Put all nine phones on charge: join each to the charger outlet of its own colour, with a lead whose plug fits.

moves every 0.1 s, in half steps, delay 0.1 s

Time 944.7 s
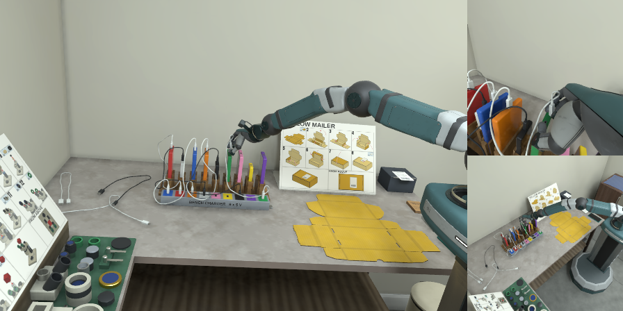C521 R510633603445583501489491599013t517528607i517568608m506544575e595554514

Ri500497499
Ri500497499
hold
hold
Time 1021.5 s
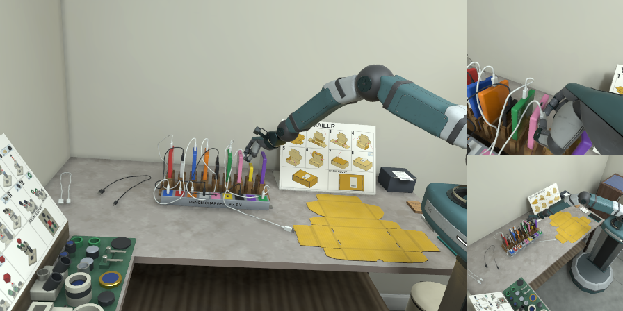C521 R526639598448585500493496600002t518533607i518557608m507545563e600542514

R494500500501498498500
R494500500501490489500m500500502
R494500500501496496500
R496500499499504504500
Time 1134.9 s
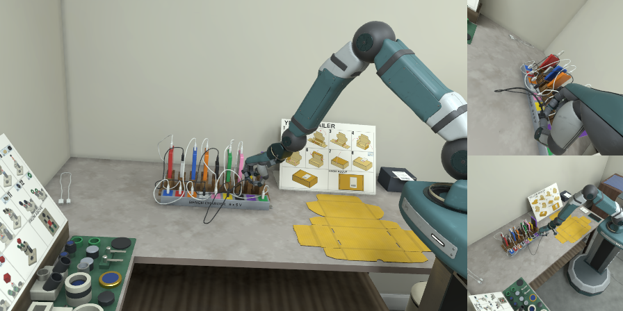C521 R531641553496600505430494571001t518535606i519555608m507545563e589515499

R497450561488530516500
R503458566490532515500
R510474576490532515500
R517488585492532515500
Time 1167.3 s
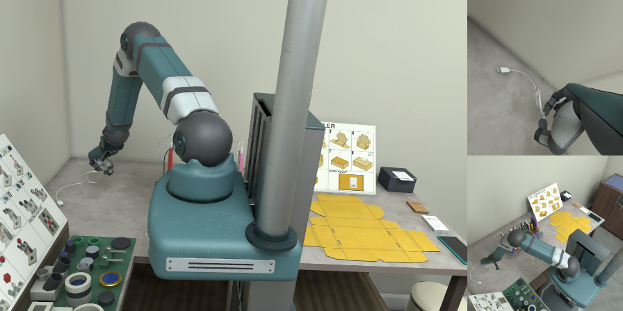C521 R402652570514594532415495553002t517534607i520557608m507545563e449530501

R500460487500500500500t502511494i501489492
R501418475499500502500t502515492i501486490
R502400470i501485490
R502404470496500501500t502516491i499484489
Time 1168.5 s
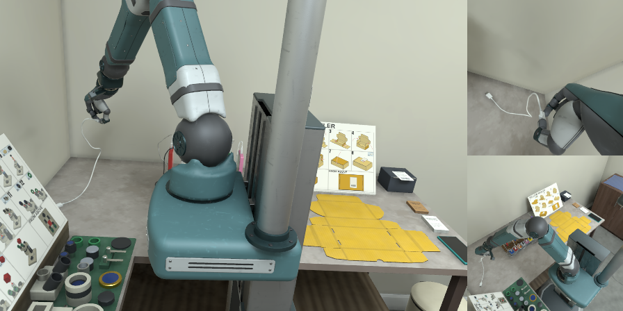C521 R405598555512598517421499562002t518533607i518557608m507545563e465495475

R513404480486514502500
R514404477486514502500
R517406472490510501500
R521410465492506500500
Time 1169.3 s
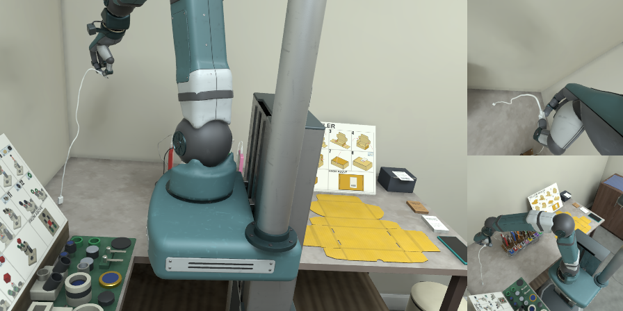C521 R414558540511599504430505571002t518533607i518557608m507545563e481483453

R516454470
hold
hold
hold
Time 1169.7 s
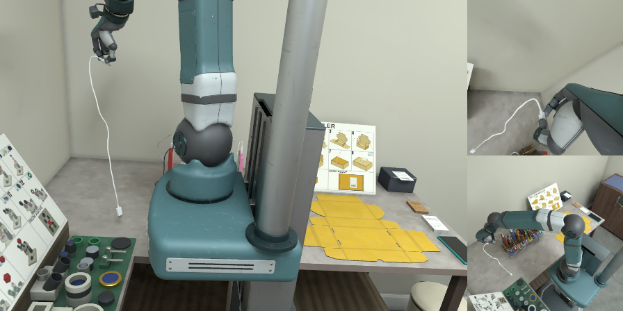C521 R417550535511599503429505571002t518533607i518557608m507545563e487481445

hold
hold
hold
hold
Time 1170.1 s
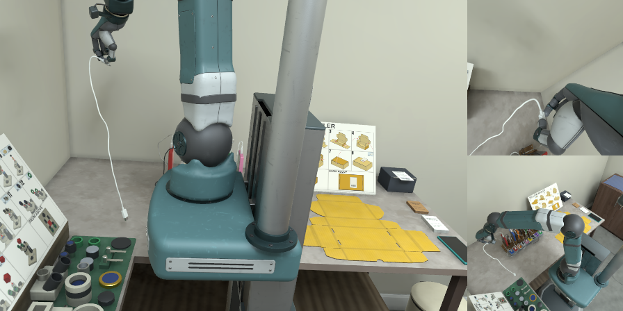C521 R417550535511599503429505571002t519533607i518557608m507545563e487481446

hold
hold
hold
hold
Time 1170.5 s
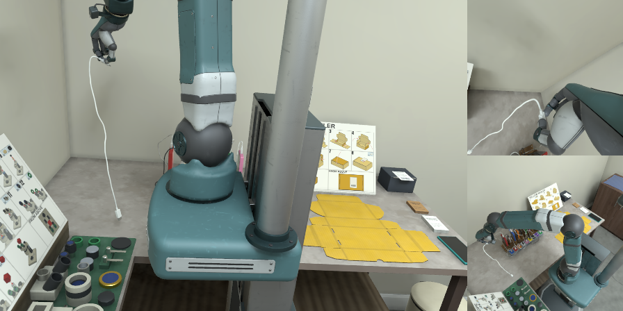C521 R417550535511599503429505571002t519533607i518557608m507545563e486481446

hold
hold
hold
hold
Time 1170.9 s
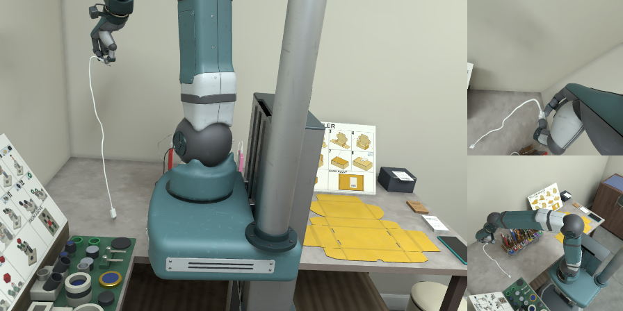C521 R417550535511599503429505571002t519533607i518557608m507545563e486481446

hold
hold
hold
hold
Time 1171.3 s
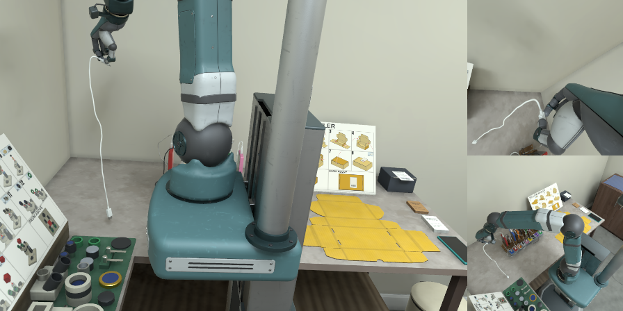C521 R417550535511599503429505571002t519533607i518557608m507545563e486481446

hold
hold
hold
hold
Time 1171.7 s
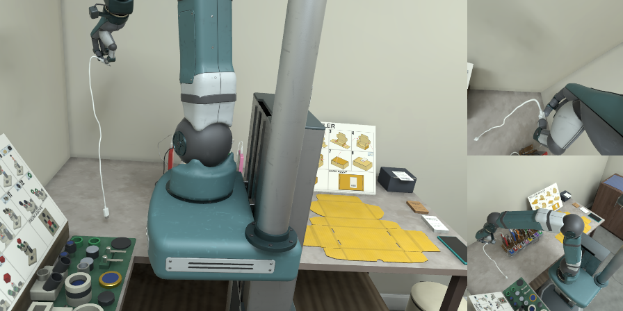C521 R417550535511599503429505571002t519533607i518557608m507545563e486481446

hold
hold
hold
hold
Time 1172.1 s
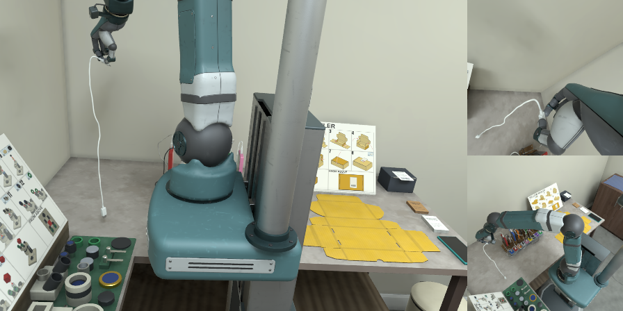C521 R417550535511599503429505571002t519533607i518557608m507545563e486481446

B497500500
B492500500
R502498499 B484500500
B477500500
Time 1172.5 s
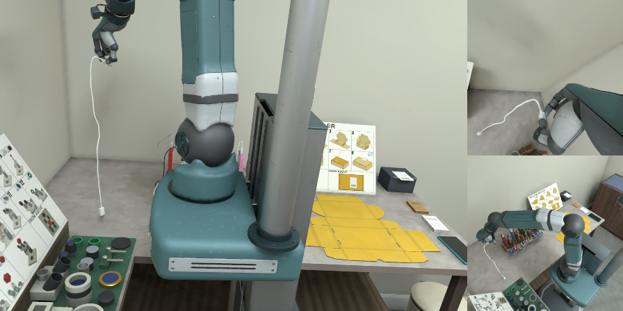C521 R419551535511599503429506571002t519533607i518557608m507545563e488481446

B470500500
B464500500
B458500500
B453500500
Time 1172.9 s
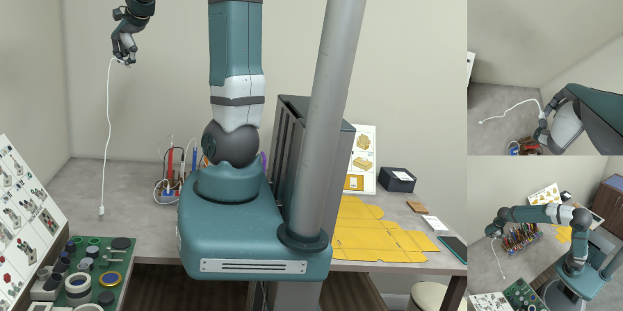C521 R433550536511599503429506570002t519533607i518557608m507545563e501481447

B447500500
B442500500
B439500500
B436500500
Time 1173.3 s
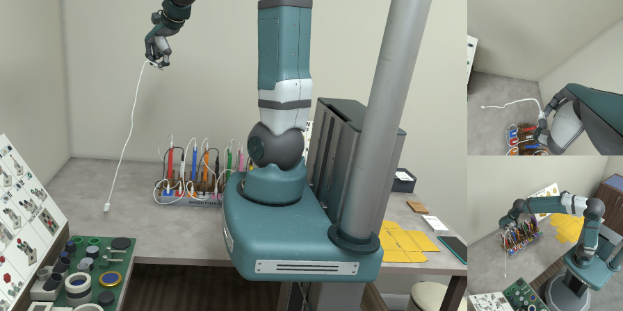C521 R457550538511599503429505570002t519533607i518557608m507545563e523481449

B433500500
B430500500
B429500500
B428500499
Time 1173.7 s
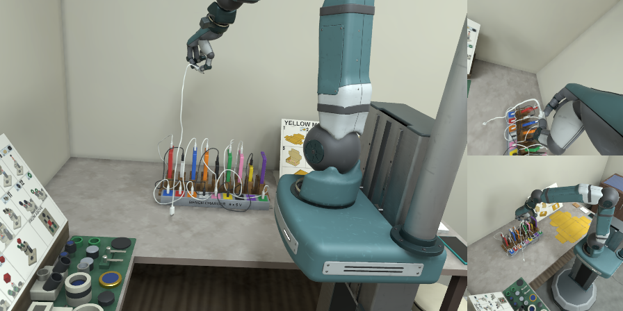C521 R487550541511599503429505570002t519533607i518557608m507545563e553481452

B429500499
R500500500 B430500500
Rt500516491 B431500500
B433500500
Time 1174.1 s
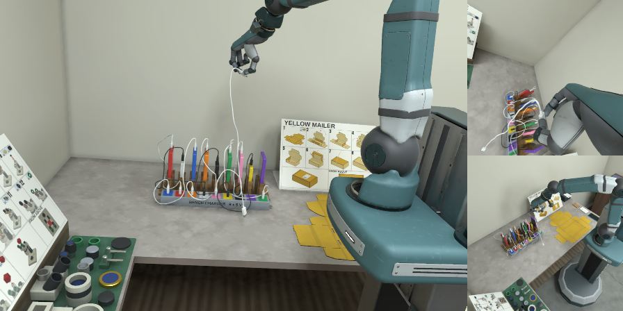C521 R518550544511599503429505571002t519533607i518557608m507545563e584481454

B436500500
B439500500
B443500500
B449500500
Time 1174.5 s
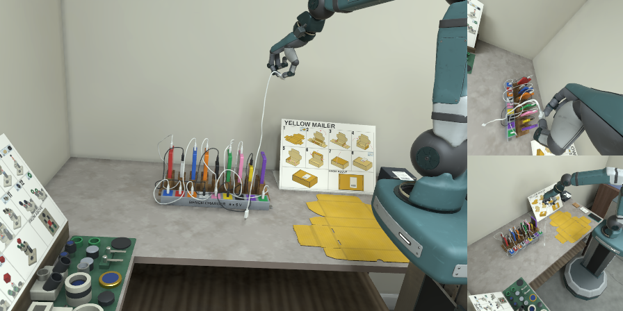C521 R546550546511599503429505571002t518533607i518557608m507545563e612481457

B454500500
B459500500
B465500500
B473500500
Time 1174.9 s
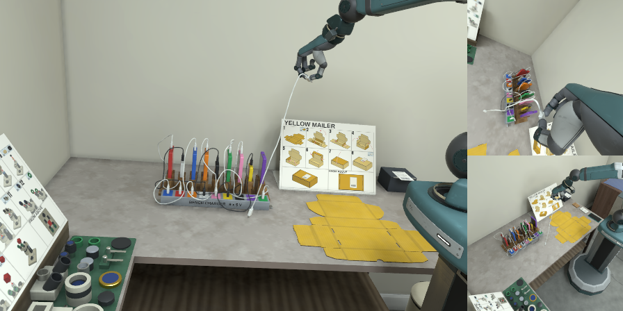C521 R565550548511599503429505571002t518533607i518557608m507545563e633481458

B479500500
B486500500
B493500500
hold
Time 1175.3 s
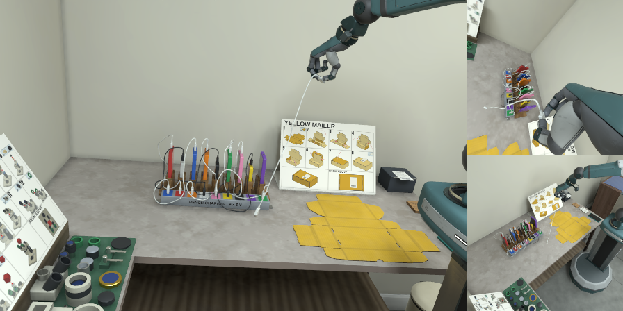C521 R574550549511599503429505571002t518533607i518557608m507545563e643481459

hold
hold
hold
hold
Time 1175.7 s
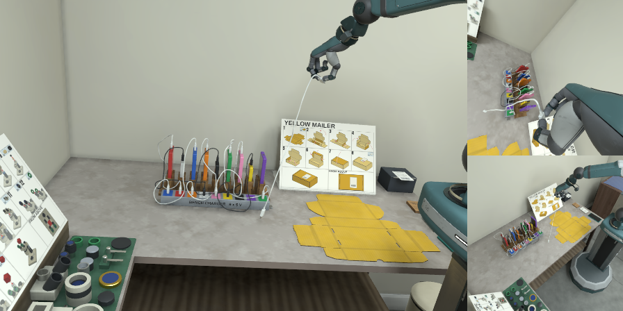C521 R573550549511599503429505571002t518533607i518557608m507545563e643481459

hold
hold
hold
hold
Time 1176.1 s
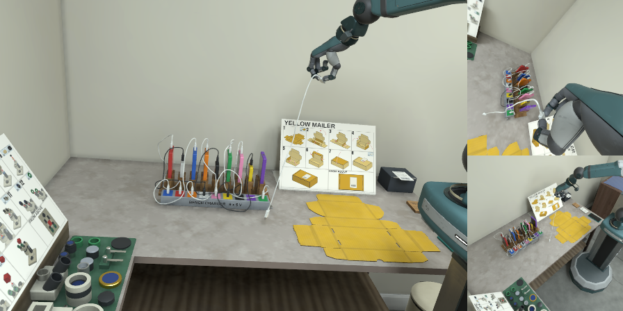C521 R574550549511599503429505571002t518533607i518557608m507545563e643481459

hold
hold
hold
hold
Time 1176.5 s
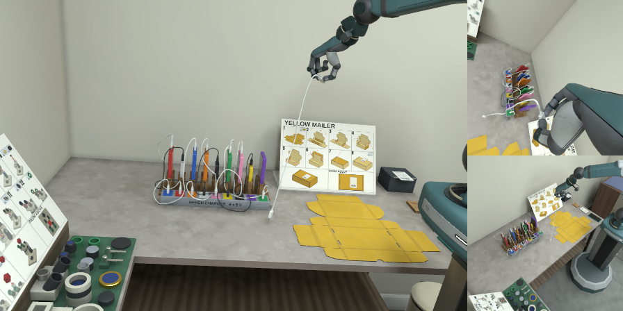C521 R574550549511599503429505571002t518533607i518557608m507545563e643481459

hold
hold
R479526513500498500500
R459554523500496500500
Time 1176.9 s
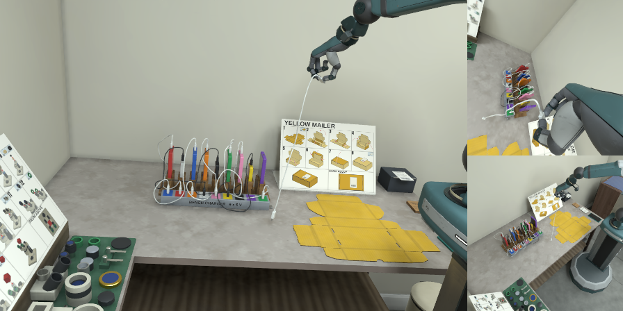C521 R573551549511599503429505570002t518533607i518557608m507545563e643481459

R452572522500496500500
R460578512500496500500
R466580504500494500500
R465580502
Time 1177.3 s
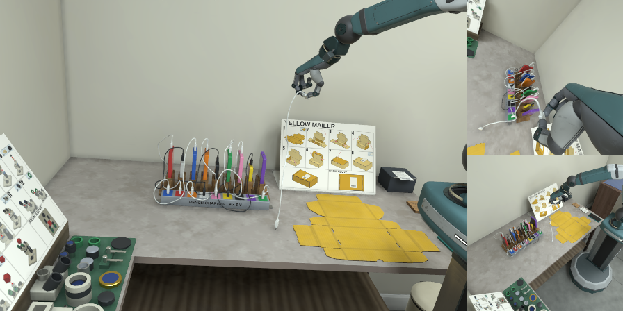C521 R564567553511599503427506568002t518533607i518557608m507545563e636484468

R462580505501498502500
R462580505499502504500
R462576505497510511500
R462574507497518518500
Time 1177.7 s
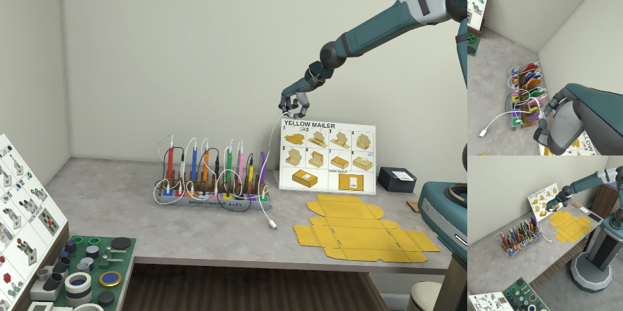C521 R556584554509600502427505568002t518533607i518557608m507545563e627488477

R461576509495522520500
R459576510494524521500
R459574510492524521500
R461574509494522523500
